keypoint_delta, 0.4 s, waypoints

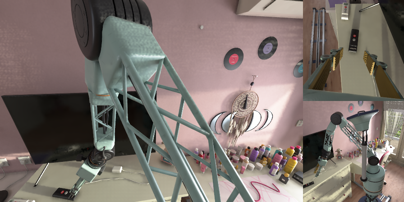R -405 645 420, -57 82 9, 14 -1 99, 74. Base. Camera 978, 0 34 94, 100 0 0

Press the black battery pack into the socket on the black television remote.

R512483501501499496498500496 B500500500
